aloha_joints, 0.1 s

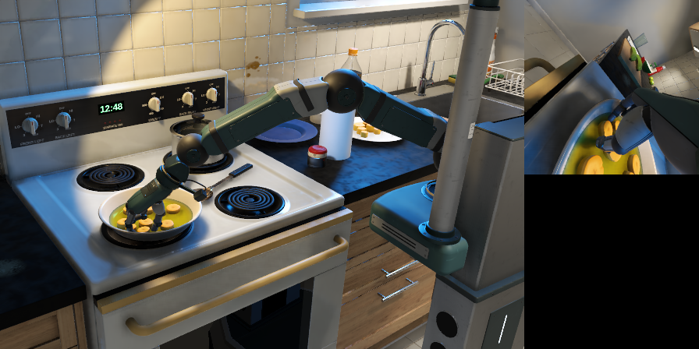R joints -65 56 63 21 -25, 384 678 41, 27 -3 -96, 9 100 0, 22, tips 16 21 125, 16 71 125, 7 45 65. Torso joints 657. Base. Camera -723 1067 725, 76 -49 -42, -53 -85 4
[-1.126, 0.978, 1.099, 0.371, -0.444, 0.23, 0.016, 0.021, 0.125, 0.016, 0.071, 0.125, 0.007, 0.045, 0.065, 0.657, 0.000, 0.000, 0.000]

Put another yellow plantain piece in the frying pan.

[-1.123, 0.936, 1.105, 0.407, -0.447, 0.23, 0.016, 0.021, 0.125, 0.016, 0.072, 0.125, 0.007, 0.044, 0.067, 0.657, 0.000, 0.000, 0.000]
